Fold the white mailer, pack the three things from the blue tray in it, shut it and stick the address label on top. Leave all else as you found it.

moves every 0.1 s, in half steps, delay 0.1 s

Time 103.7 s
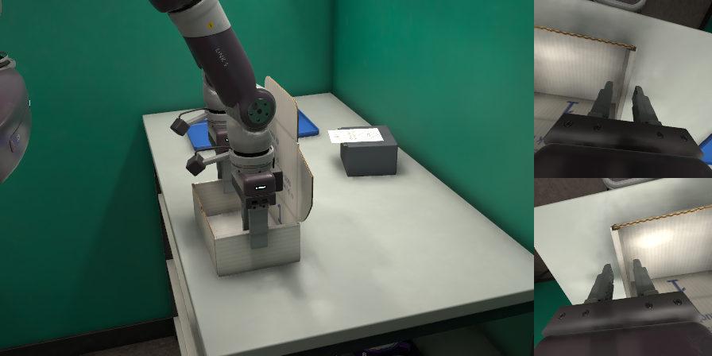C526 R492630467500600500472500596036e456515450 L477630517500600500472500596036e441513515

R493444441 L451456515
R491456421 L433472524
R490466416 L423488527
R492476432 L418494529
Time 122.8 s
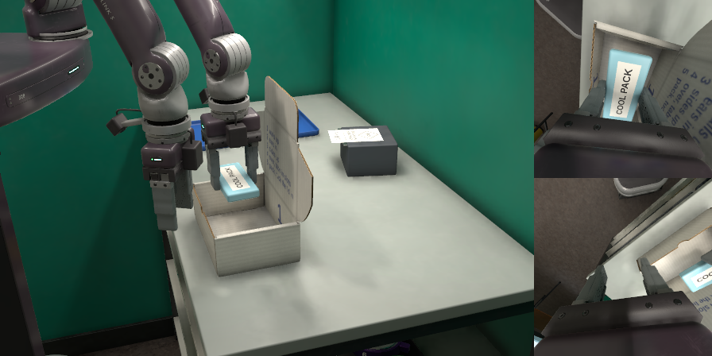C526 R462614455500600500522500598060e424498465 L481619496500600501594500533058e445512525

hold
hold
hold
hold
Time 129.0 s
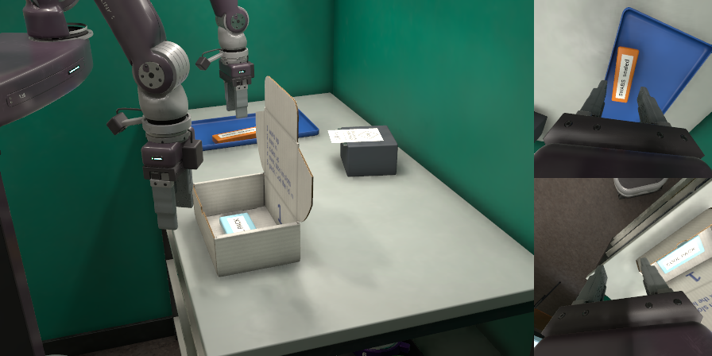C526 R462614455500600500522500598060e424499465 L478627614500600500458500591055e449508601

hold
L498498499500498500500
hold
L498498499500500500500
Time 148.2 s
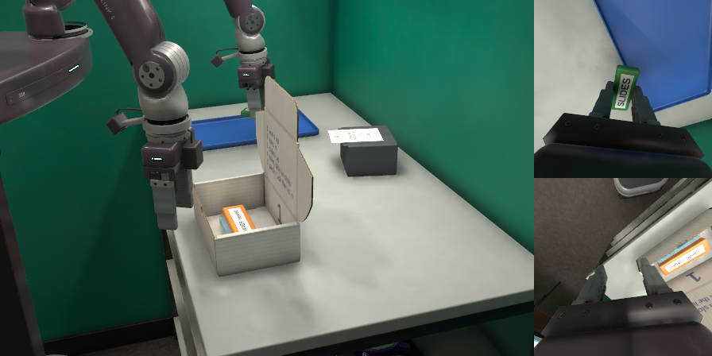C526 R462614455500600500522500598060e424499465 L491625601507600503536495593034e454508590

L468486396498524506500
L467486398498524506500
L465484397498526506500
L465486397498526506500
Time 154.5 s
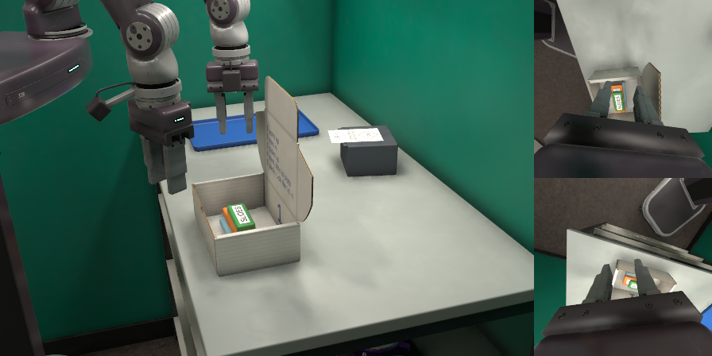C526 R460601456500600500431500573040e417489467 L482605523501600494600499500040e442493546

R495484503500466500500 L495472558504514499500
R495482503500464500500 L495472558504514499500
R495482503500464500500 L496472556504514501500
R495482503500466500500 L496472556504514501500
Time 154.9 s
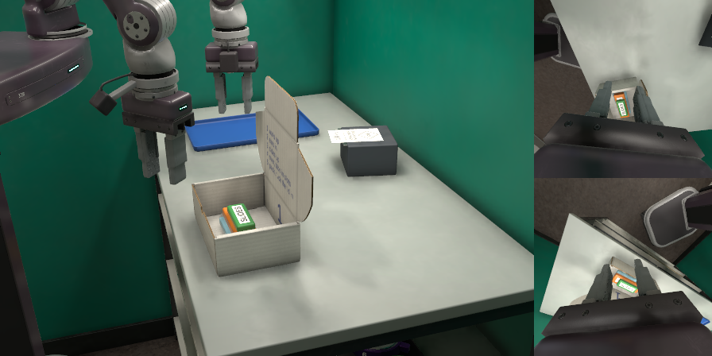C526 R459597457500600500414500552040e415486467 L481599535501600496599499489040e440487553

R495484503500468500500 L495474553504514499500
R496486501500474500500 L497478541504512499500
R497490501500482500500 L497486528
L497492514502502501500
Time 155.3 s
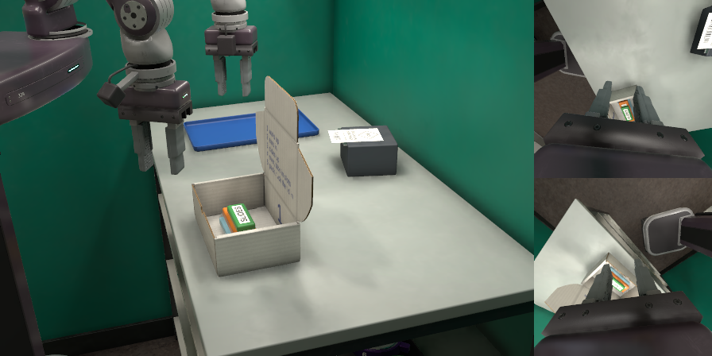C526 R458594457500600500404500527040e413484468 L481593548500600499598500478040e437483559

hold
hold
hold
hold
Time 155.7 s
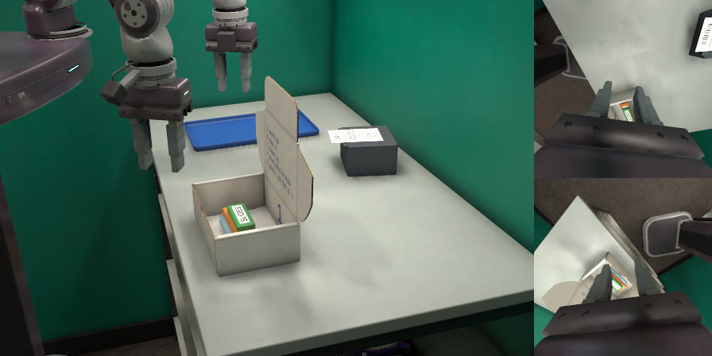C526 R458593457500600500403500524040e413484468 L481592549500600500597500477040e437482560

hold
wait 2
B500497503
B501489512
L497498497 B502477524
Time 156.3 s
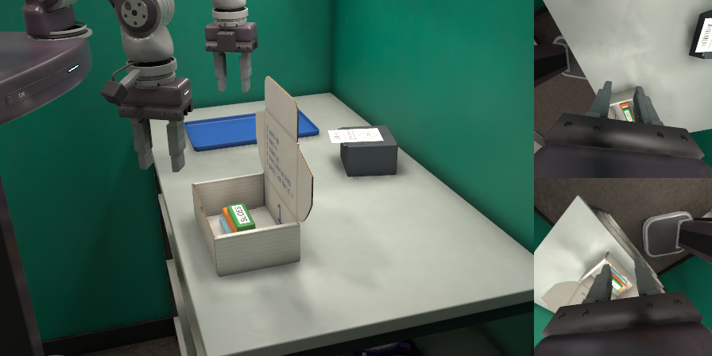C526 R459593457500600500403500523040e413484468 L480592550500600500597500478040e437482559

B504465537
B505454548
B507446557
B508440563
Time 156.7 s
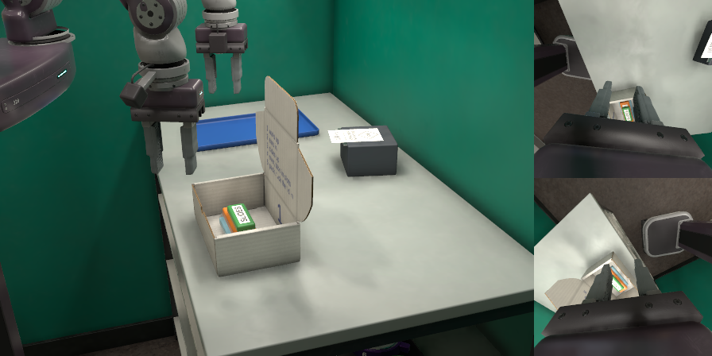C526 R464593454500600500401500514040e418484459 L476592548500600500599500487040e432482553

B508437567
B508435569
B509436568
B508440563
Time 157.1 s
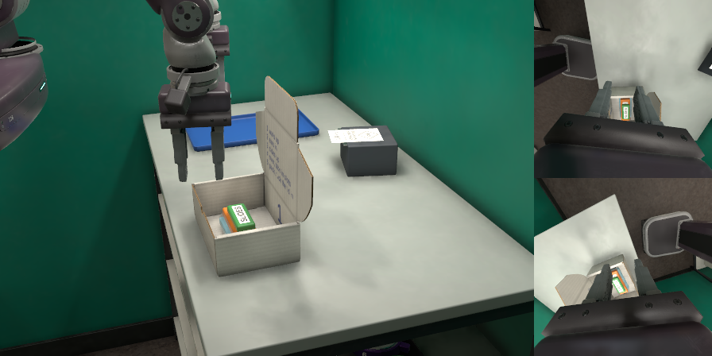C526 R474593448500600500400500494040e428484444 L468592542500600500600500507040e423483539

B507445558
B506455548
B504465538
B502476526
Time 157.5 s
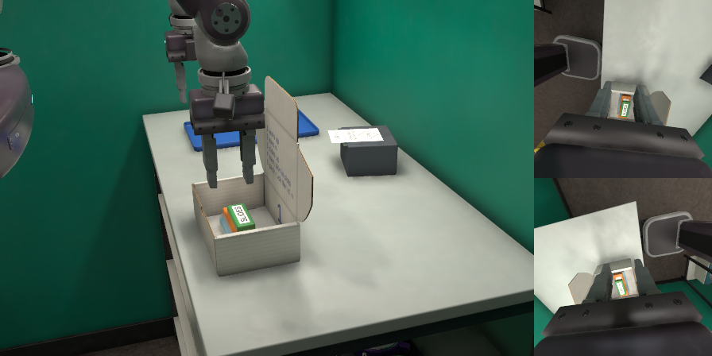C526 R486594443500600500403500476040e440484433 L462592535500600500597500525040e419483525

B501488513
hold
hold
R497498501
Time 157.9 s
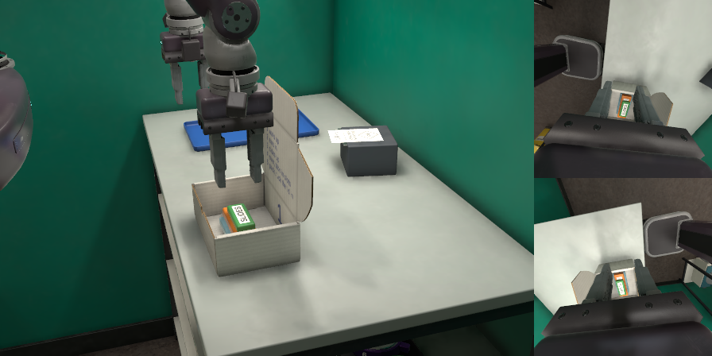C526 R488593444500600500404500472040e443484431 L461592534500600500596500529040e418482522

hold
hold
R508498503500500500496 L510498495500500500496
R519498513 L522498497
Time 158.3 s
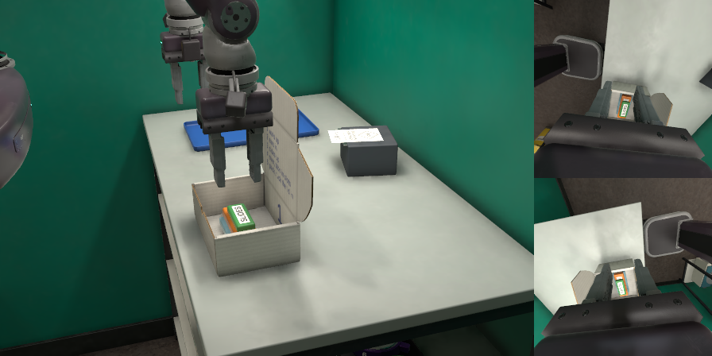C526 R488593444500600500404500472038e443484430 L461592534500600500596500529040e418482522

R533500526 L541500497
R545500534 L556500496
R551500536 L563500494
R552500534 L563500494
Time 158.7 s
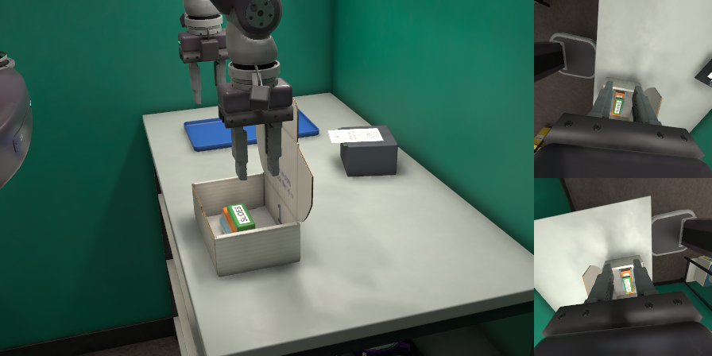C526 R496593450499600500404499472036e447488433 L471592534499600500596501529036e423486521

R552498534 L561500493503502499500
R551498536 L563498494
R551500536 L563498494501500498500
R550504534 L561502493
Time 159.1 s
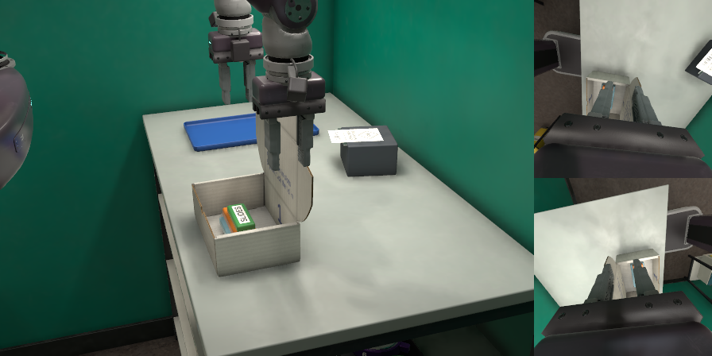C526 R508594457499600499404499472036e454494438 L485592532499600501596500528036e431493521

R536512525 L544512496
R518520515 L522522497
R504526506 L507526498
R498526499 L499526497
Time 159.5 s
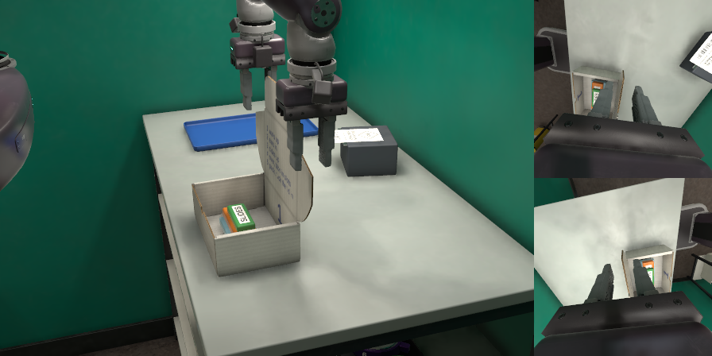C526 R515597462499600500404499472036e460502441 L494596531500600500596500528036e437500520

R494522498 L496522499
R496514499 L498516499
R498506499
hold
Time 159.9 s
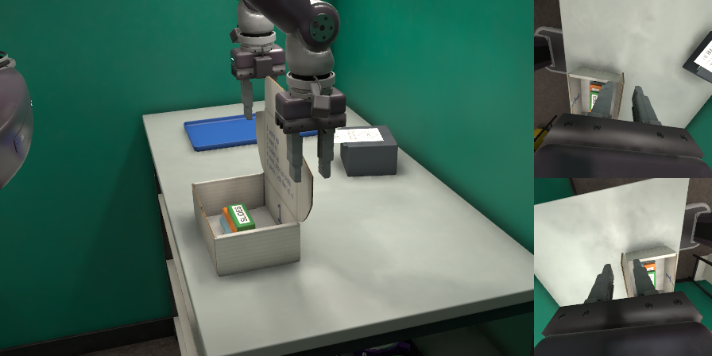C526 R514601462500600500404500472036e461505441 L494600531500600500596500528036e438503521

R498498499
R498498499501500498464 L496498499500500500464
hold
hold
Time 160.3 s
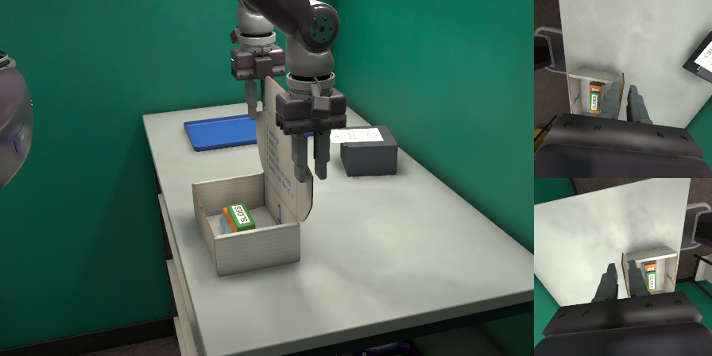C526 R515602462500600500404500472007e461505441 L494601531500600500596500528005e438503521

hold
R498498499
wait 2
R494498500500510500500 L494498498501490498500
R487498500500520500500 L491498497501480498500
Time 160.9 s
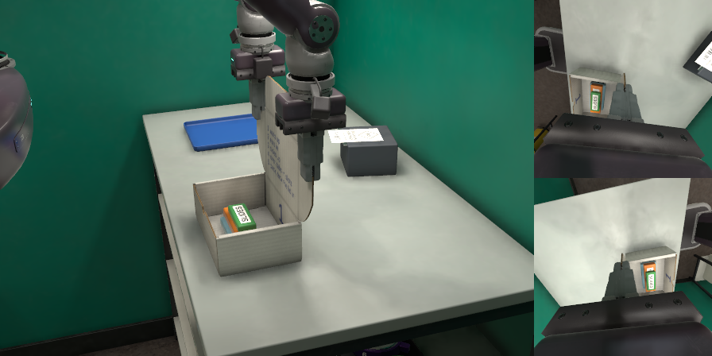C526 R514602462500600500404500472002e461505441 L494601531500600500596500528002e438503521

R484498499500530500500 L487500496500470500500
R481498500500536500500 L484500492500464500500
R480498502500538500500 L482500492500462500500
R480498504500538500500 L482500490500462500500
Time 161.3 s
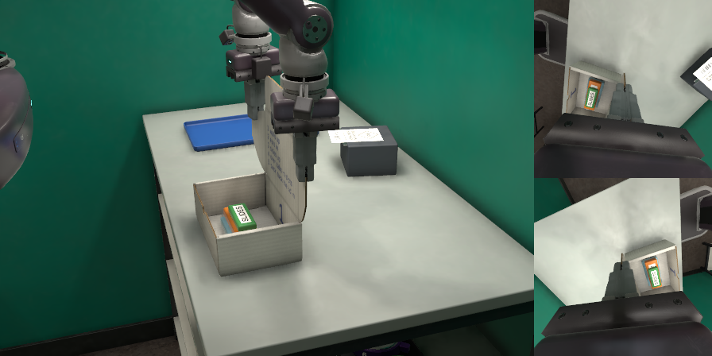C526 R512602462500600500400500492002e459503441 L491601530500600501589500546002e437501520

R480498504499538502500 L485500489500462500500
R480498504499538502500 L485500489500460500500
R479498506500538500500 L486500487500462500500
R479500506500538500500 L486500485498462499500
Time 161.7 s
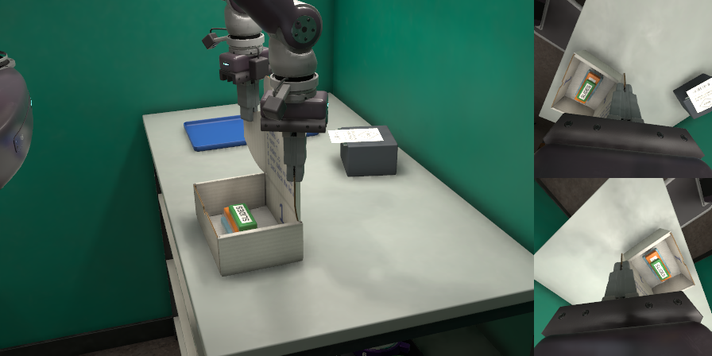C526 R508602462501600500402501520002e457501441 L488601529501600501572499569002e436499519

R481498506500538500500 L486500485498462499500
R480498508500538500500 L488500485498462499500
R480500508502538501500 L489500483499462497500
R480500508502538501500 L489500482499462497500
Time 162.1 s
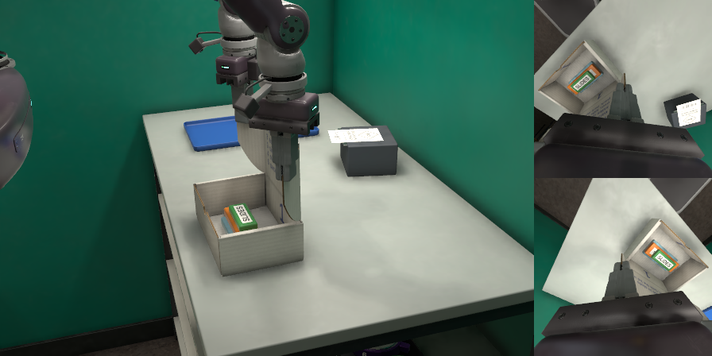C526 R505602463502600500412502547002e455499442 L486601526501600500550499587002e434497518

R482500509503538499500 L489500482499462497500
R482500509503538499500 L489502482499464496500
R482500511503538497500 L489502482497464495500
R482500511505538497500 L490502480498462493500
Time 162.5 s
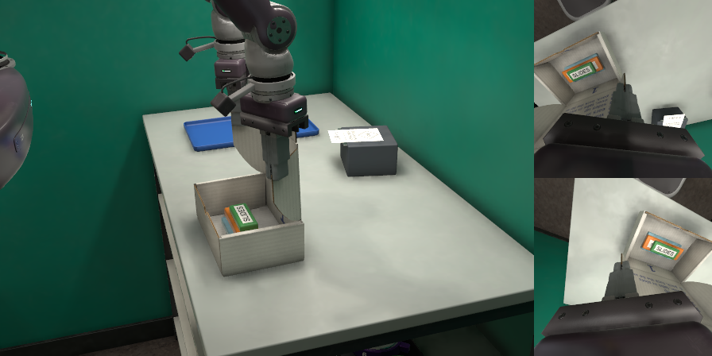C526 R502602465504600502426502567002e453497443 L485601523503600501527498596002e433496516

R482502511505536497500 L490502480496462492500
R482502509506536496500 L492504480497464490500
R482504511508536496500 L491504482495464490500
R482504511510536495500 L489506482496464488500
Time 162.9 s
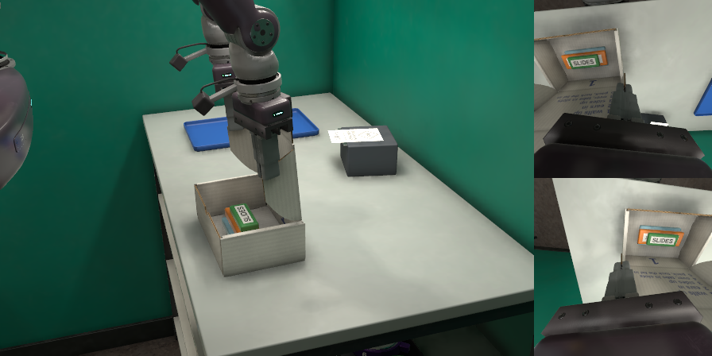C526 R499603467508600503447501585002e450495443 L483602519508600502499499600002e431494513

R480504510511536493500 L489506482494464485500
R480506508513534494500 L489508482492466485500
R478510507516532491500 L487512481491468482500
R475514504520528486500 L483516482493472477500
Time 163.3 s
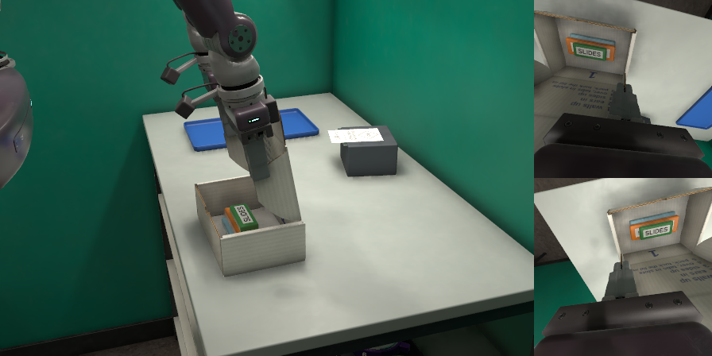C526 R495604470517598508474496597002e446494444 L481603515518598502470503595002e428492511

R473518499522518480500 L476520483493482472500
R472524495521510475500 L473526487494492466500
R473528493518504470500 L472530490499498466500
R475528494515500469500e484532499 L472532490503500467500e503516497
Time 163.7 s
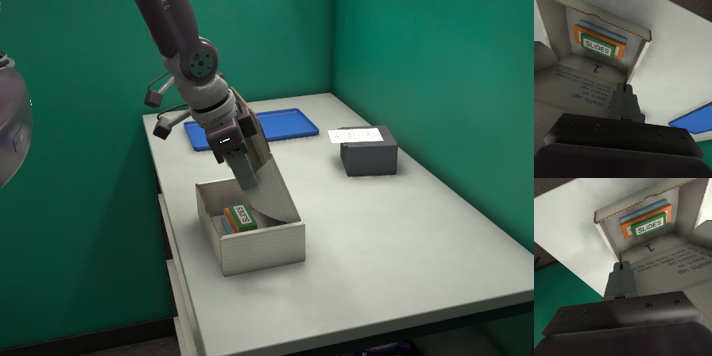C526 R490608470534592520485485598004e442494443 L478607512540592502461515591003e425492510

R478528490509498467500 L474532495509502467500
R482528490503498465500 L477532499517502470500
R485528489498498463500 L478532501522502474500
R489528490494498462500 L482532504526502473500
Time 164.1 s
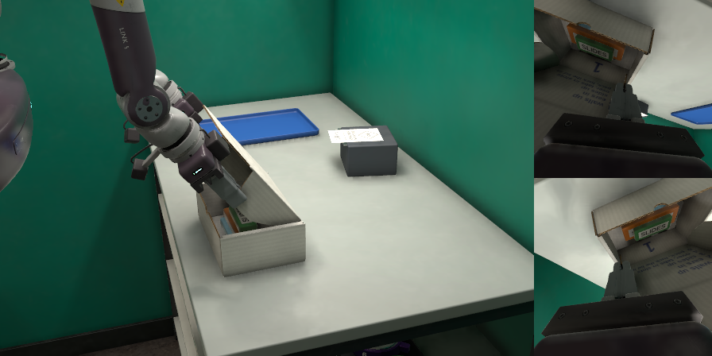C526 R486615469555580525479483596003e440502445 L473613511561579508466517593003e427500507

R489526490492496461500 L484532505528500474500
R489526490491496463500 L487530506529500476500
R490520492494496468500 L490526505525500481500
R493514496498496476500 L494520504520500486500
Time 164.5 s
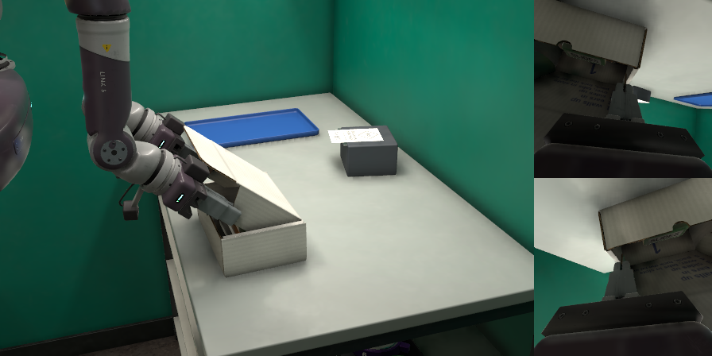C526 R484621467574563523475494597002e439516452 L470620511576562518471508595003e430515500

R494506498498496487500 L497514503513498492500
R496500499497498495500 L499508504
hold
L501502504
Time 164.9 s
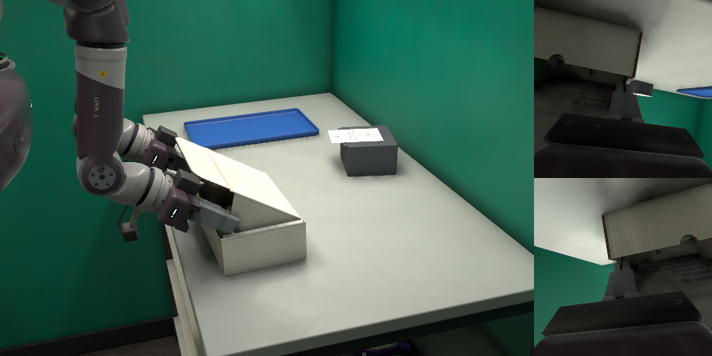C526 R483623466580555524473497596002e438523454 L469622511581555520474504596003e431523498

hold
hold
R498498499500500500500 L498498499500500500500
hold
hold
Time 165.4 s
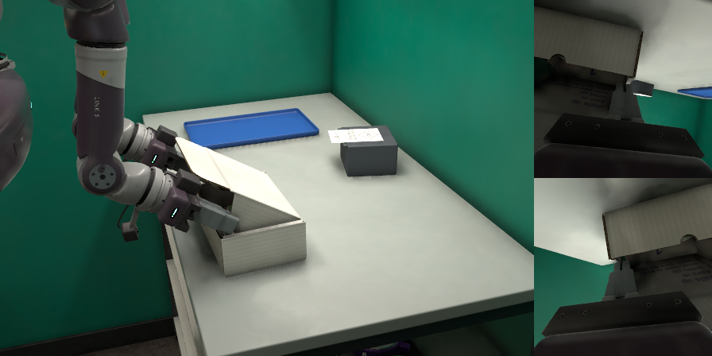C526 R483624466579556524473497596002e438523454 L469622511582555519475505597003e431523499

hold
R498498499501500498515 L499500502502498501514
hold
hold
R492492497499500502500 L492492499503496503500
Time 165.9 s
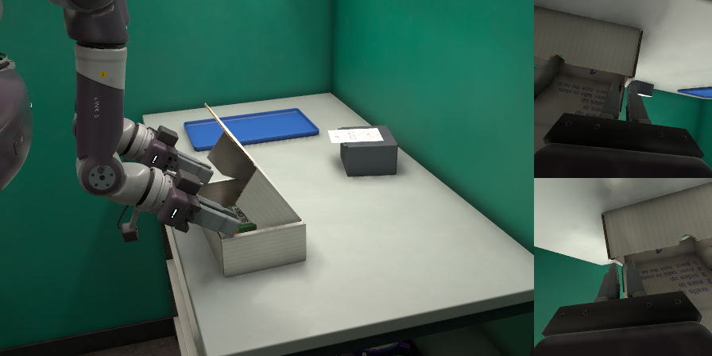C526 R483623466580555525472497596017e438523454 L469622511581555519474504597017e431523499

R485482495499498504500 L485484499502496507500
R475470492497494508500 L475470504499502510500
R467462491499488510500 L464460513497510514500
R468464495494482511500 L466466533504514518500
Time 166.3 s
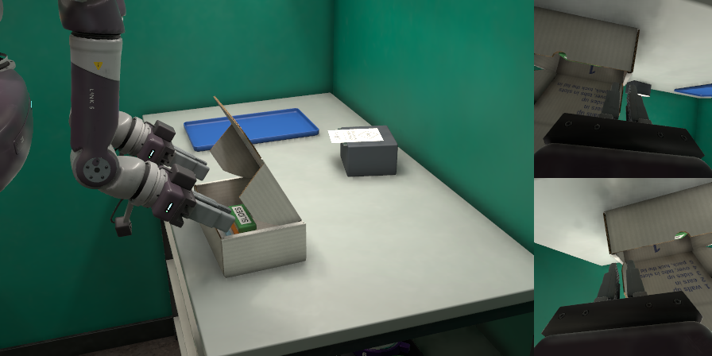C526 R481620465577558525471497596017e437518453 L466619512579558520473503596017e429517499

R473474497489480509500 L475482555514516522500
R480482502485478506500 L483492568519516524500
R482486504486476504500 L489496570520518522500
R482488504484476503500 L498498563520518522500
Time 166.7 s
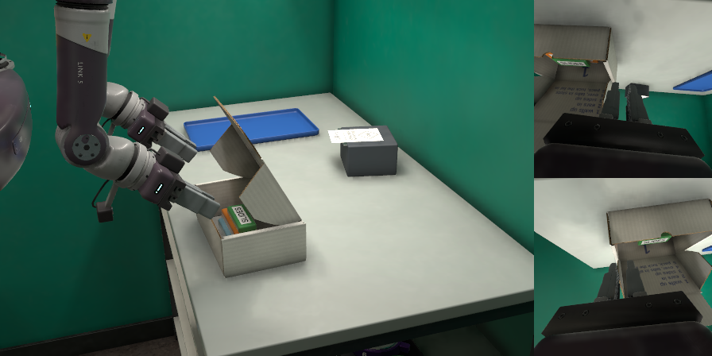C526 R475614465570565531458501591017e436508448 L461614522571568517485491598017e426507513

R482486504484478503500 L507498555519518524500
R482486502484478505500 L520500547519518524500
R482488502485476506500 L531502540518520523500
R484490503486476504500 L537504534515522524500
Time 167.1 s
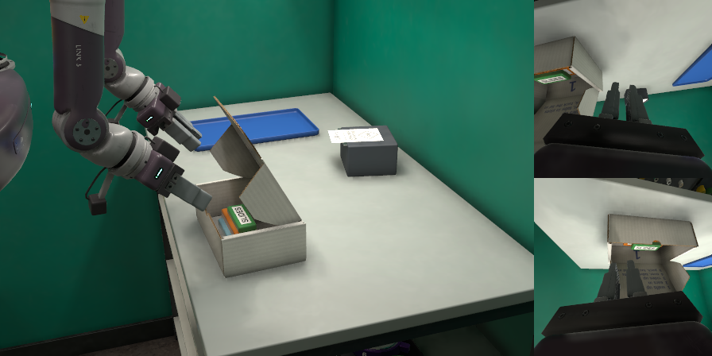C526 R472612466563570534444509583017e435502445 L462614533562576518499478597017e424501523

R485488506484478503500 L542504533515522524500
R485488508484478503500 L544504532513524523500
R489488509484476503483 L544504532511524523500
R489490509484476503500 L545504530509526522500
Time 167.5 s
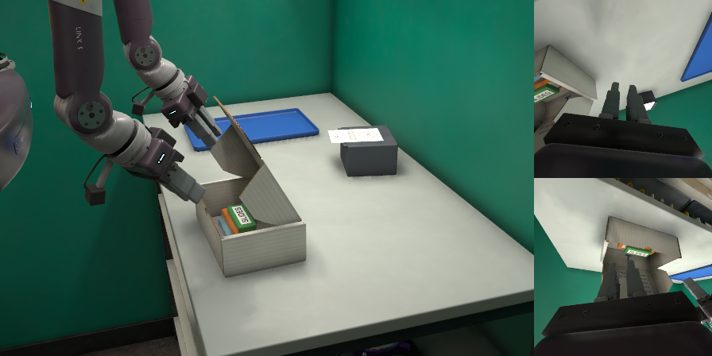C526 R468609467554576536429518569017e433497444 L472616542550585517523468592017e426500527

R490490509484478503500 L548504527510526520500
R492488510484478503500 L549504523509528518500
R494488513484478503500 L552504520507528517500
R496490513485478501500 L556504517508530515500
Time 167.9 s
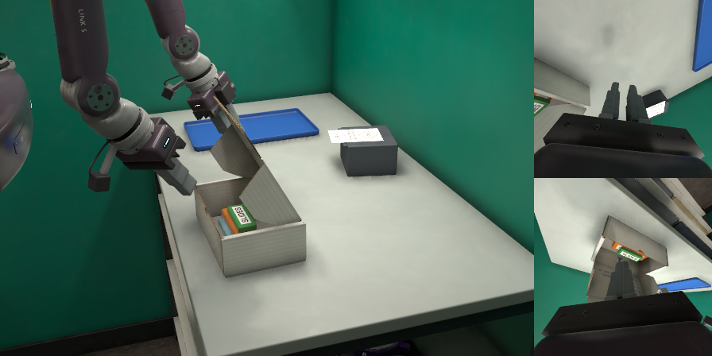C526 R466607469546582535418523553000e432492443 L482617548539591514546467583017e431503529

R497490514485478501500 L559506512508530515500
R499488515484476503500 L561506506506532513500
R499490516484476503500 L563506500507532511500
R499490516485478501500 L565504497506532508500
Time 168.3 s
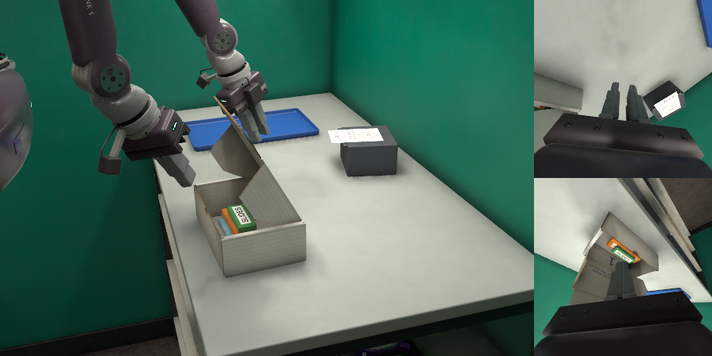C526 R466605472539586532411528535000e430488443 L495619551531594511567470568017e437510531

R501490517485478501500 L567504495506532508540
R502488518486476504500 L568504485506532508540
R502490518486476504500 L571504471506534506540
R502490518487476502500 L566502448506530502537
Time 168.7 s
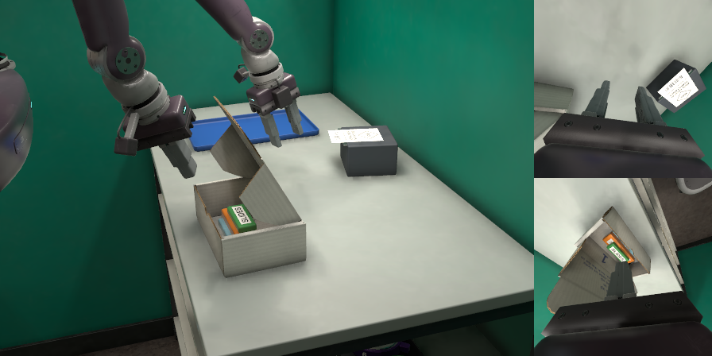C526 R467603476533590528406529516000e430486444 L510620549526596508583473549057e444521529

R502490520486476504500 L559500427503524497500
R502490518486476504500 L545498412500518494500
R502490518486476504500 L535500404498512493500
R502488520489476502500e499502508 L523506402497508495500
